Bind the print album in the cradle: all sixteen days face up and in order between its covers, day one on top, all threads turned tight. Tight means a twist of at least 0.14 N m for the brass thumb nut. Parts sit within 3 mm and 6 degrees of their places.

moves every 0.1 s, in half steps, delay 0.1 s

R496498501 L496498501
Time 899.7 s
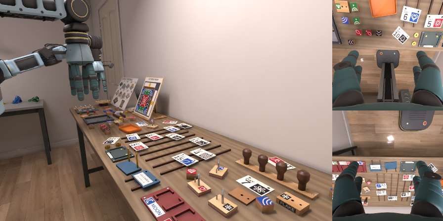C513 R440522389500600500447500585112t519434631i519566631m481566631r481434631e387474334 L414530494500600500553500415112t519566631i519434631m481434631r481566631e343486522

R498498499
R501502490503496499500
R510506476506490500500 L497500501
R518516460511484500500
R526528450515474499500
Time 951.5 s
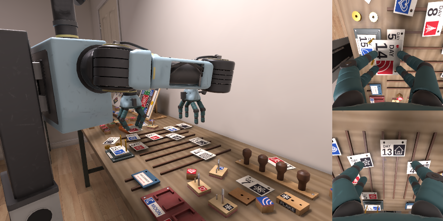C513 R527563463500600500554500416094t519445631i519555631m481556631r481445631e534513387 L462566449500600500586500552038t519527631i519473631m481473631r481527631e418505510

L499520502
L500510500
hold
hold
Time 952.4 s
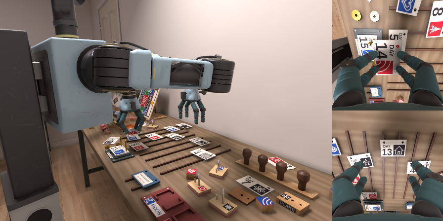C513 R527564463500600500554500416094t519445631i519555631m481556631r481445631e534513387 L460569447500600500585500552038t519527631i519473631m481473631r481527631e417507510

L437508463500502500500
L450508468
L471504479
L487502489
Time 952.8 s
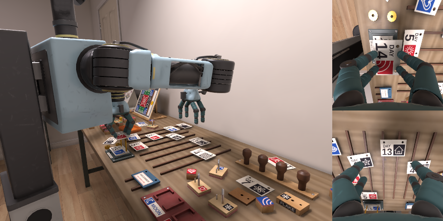C513 R527563463500600500554500416094t519445631i519555631m481556631r481445631e534513387 L449571441500600501586499551038t519527631i519473631m481473631r481527631e418508510

hold
hold
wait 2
L498500499
L498504499
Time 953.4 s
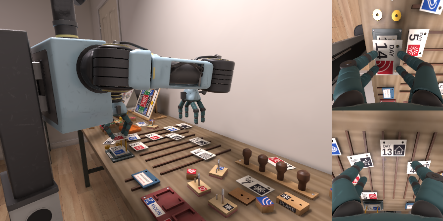C513 R527564463500600500554500416094t519445631i519555631m481556631r481445631e534513387 L448571440500600500586500551038t519527631i519473631m481473631r481527631e419509509

L496508499
L496512499
L496512499
L498512499
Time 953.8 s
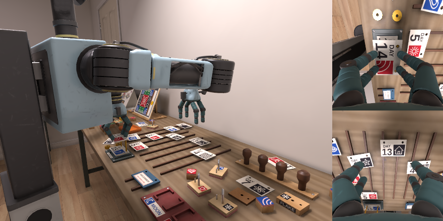C513 R527564463500600500554500416094t519445631i519555631m481556631r481445631e534513387 L448573440500600500586500551038t519527631i519473631m481473631r481527631e418510509

L498512499
hold
hold
hold
